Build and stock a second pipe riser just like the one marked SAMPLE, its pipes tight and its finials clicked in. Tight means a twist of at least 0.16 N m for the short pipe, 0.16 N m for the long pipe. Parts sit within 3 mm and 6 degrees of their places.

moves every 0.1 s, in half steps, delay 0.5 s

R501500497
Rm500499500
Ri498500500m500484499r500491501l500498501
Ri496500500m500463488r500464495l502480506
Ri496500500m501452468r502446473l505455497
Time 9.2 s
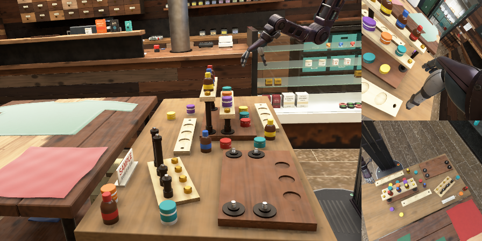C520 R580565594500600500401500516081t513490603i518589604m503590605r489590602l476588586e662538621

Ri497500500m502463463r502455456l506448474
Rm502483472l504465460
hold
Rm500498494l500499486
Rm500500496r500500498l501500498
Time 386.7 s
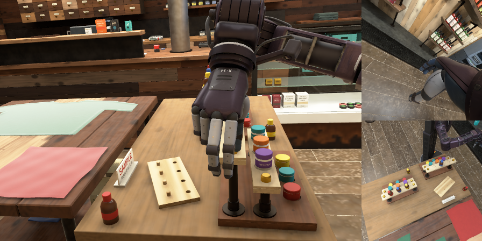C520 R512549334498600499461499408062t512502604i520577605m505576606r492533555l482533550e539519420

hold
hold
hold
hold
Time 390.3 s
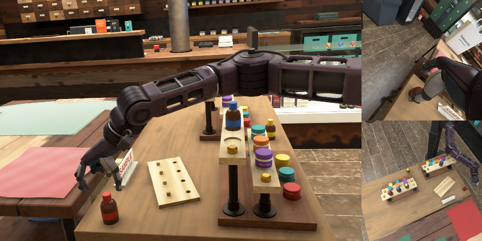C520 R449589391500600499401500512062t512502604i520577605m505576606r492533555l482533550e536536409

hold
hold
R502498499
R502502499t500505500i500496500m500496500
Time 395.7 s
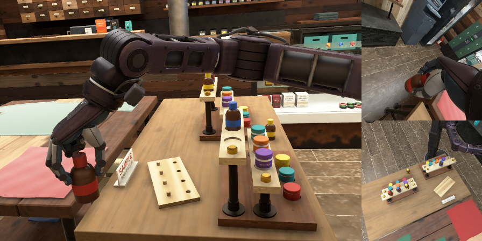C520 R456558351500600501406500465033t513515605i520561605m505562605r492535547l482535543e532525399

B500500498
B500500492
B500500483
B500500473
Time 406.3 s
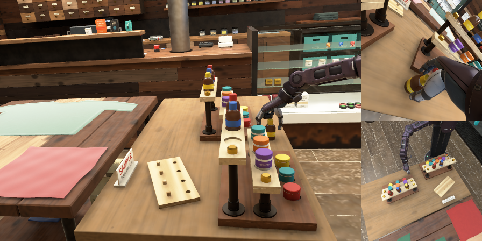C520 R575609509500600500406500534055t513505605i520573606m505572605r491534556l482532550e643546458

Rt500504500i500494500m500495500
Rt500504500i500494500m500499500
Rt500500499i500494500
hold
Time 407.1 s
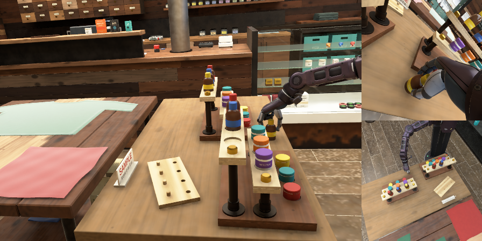C520 R575610509500600500406500534036t513512605i520560606m505561606r491534556l482532550e643546458

Rt501514498i499494499r500500498l500500498
R500486496m500493498r500500498
R499464494i499493498r500500498l500500498
R499438487500498500500t501514498r500500498l500500498
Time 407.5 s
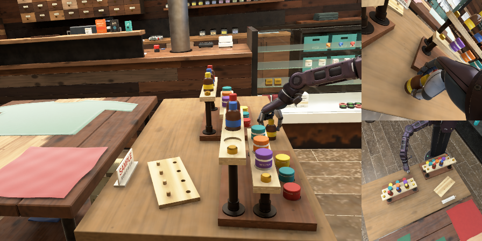C520 R575610509500600500406500534034t513512604i520558605m505560605r491534555l482533549e643546458

R499418472500496500500r500500498
R497410457500492500500t501517497i499493498m500492497r500500498l500501498
R494408440500488500500t501519496i499492498m500491497r500501498
R491412428500486500500
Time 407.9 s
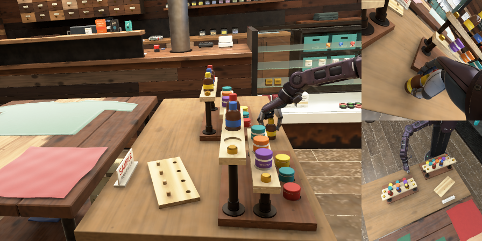C520 R575609509500600500406500534034t513513604i520559606m505560605r492534552l482533547e644546458

R489416417500484500500l500501499e531476493
R485420415499482498500r500501499
R480426411499482498500
R475432407497482499500
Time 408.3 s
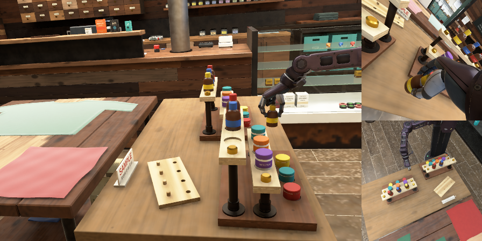C520 R575595504500600500405500531034t513513604i520558605m505560605r492533550l482533545e650540458

R473434406498480501500
R468436407500480500500
R464438404500478500500r500501499
R461440407499478498500
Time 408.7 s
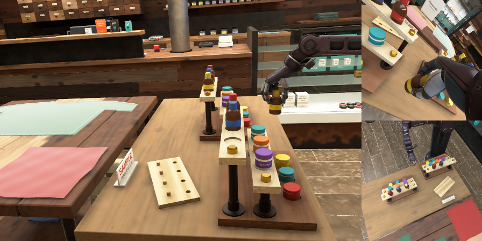C520 R573575486500600501402500519033t513514604i520558605m505560605r492535548l482535543e656536457

R456442407497478499500e457466503
R451446410498480501500
R447448411500480500500
R444452413500478500500
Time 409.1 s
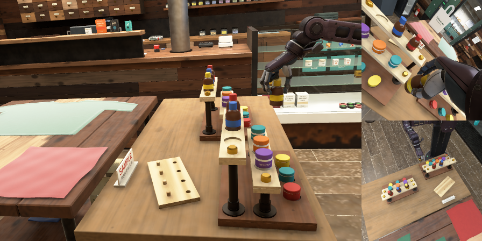C520 R567562468500600502400500506033t513514604i520558605m505560605r492535548l482535543e655533457

R439456413500478500500
R433462415500478500500
R428470415500478500500e417468481
R425486417500478500500e417474476
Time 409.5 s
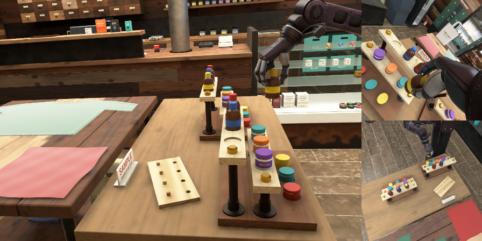C520 R558550449500600501400500491033t513514604i520558605m505560605r492536547l482535543e646526458

R424504423501478502500e416486474
R428532434499480503500e425506478
R441560447499486503500e441522485
R460576466500490500500e463530493
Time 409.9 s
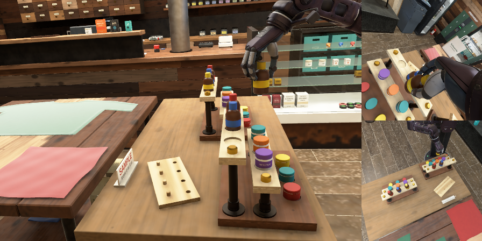C520 R545542431500600501403501475033t513514604i520558605m505560605r492536547l482535543e630520456

R478578480
R491572489
R497558492499498503500
R500538496
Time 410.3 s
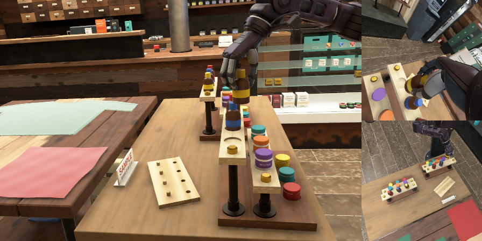C520 R529545416500600501408500461033t513514604i520558605m505560605r492536547l482535543e612516450

R501516497
Rt500518497
hold
hold
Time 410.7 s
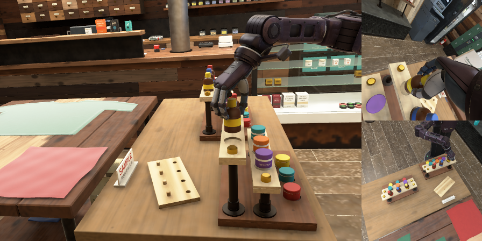C520 R525561413500600501409501458033t513514604i520558605m505560605r492536547l482535543e606523450

R501500497502502499500
R501502497503502498500
R501504497
R501504497502500499500
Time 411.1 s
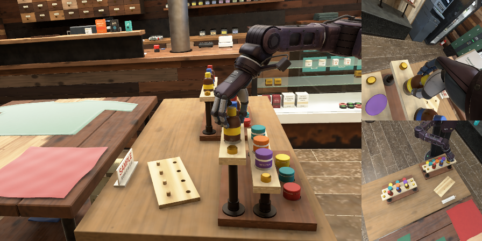C520 R525564413499600501410500457033t513513604i520558605m505560605r492536547l482535543e606526450

R502506499
R501506497
R501506497
R502506496
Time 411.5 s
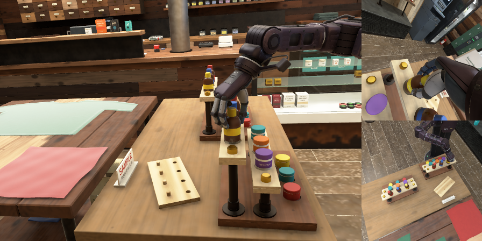C520 R525565413500600502409501458033t513513605i520558605m505560605r492536547l482535543e606525450

R502506496
hold
hold
hold
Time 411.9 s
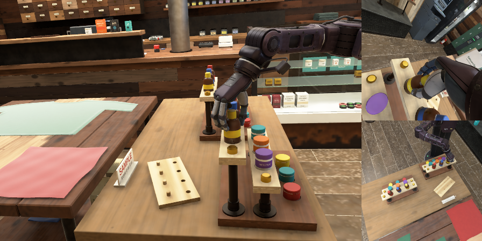C520 R525566413500600503409501458033t513513605i520558605m505560605r492536547l482535543e606526450

hold
hold
R501502497
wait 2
R500504500t500514498i499494499m500493498
Rt500505500i500498500m500497500
R501502497t500499500i500501500m500501500
R501498497t500497500i500503500m500503500
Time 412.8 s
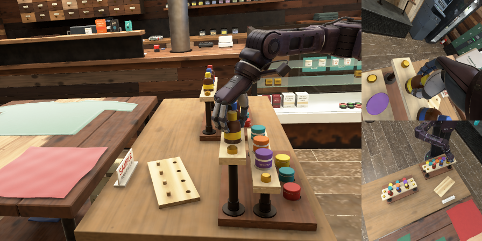C520 R525567413500600503409501458033t512513605i520558605m505560605r492536547l482535543e606527450

R501482497t500495500i500505500m500505500
R501460497t500486499i500519499m500517499r500499503l501498502
R507434496t500490500i500516500m500515500l500499502
R515418493t500494500i500511500m500510500r500498506l500498505e509458495
R532416487l500499504e521458499
R551426483t500501500r500500503l500500502e535462504
R572446476t500501500r500500503l501500501
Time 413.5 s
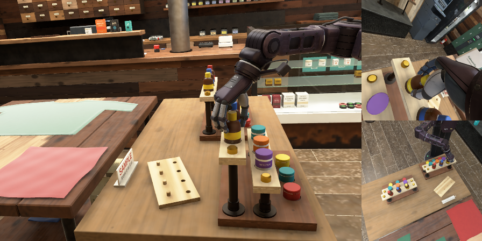C520 R525566413501600503409502458039t512510605i520561605m505563605r492536547l482535543e606526450

R584468472r500500502l501500501
R584482472
R572490476r500500501l500500502
R554494481
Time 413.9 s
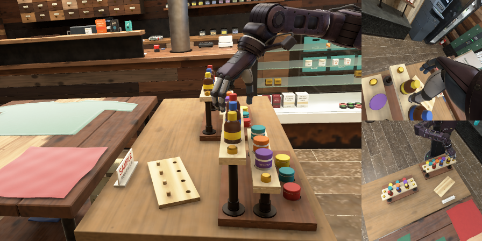C520 R528552412500600503409501458064t512501605i520577605m505577605r492534552l482533547e608519449

R538496486
R520498490
R507500496
hold
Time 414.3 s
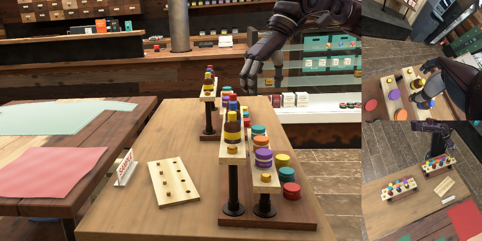C520 R542544408500600503409501458063t512501605i520576605m505577605r492534555l482533549e619515452

hold
hold
hold
hold
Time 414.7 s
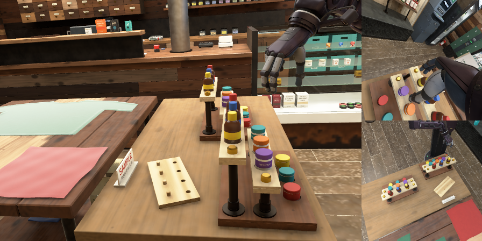C520 R553543405500600503409501458063t512501605i520576605m505577605r492534555l482533550e624515454

hold
hold
hold
hold
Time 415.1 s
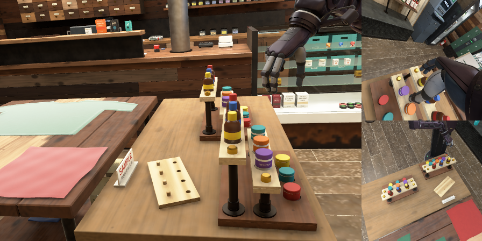C520 R553543405500600503409501458063t512501605i520576605m505577605r492534555l482533550e624515454

hold
hold
hold
hold
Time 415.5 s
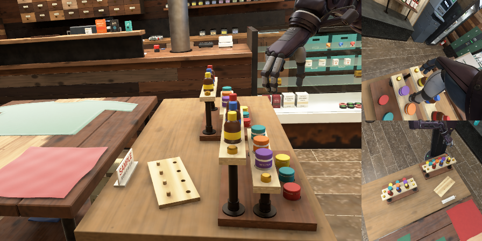C520 R553543405500600503409501458063t512501605i520576605m505577605r492534555l482533550e624515454

done
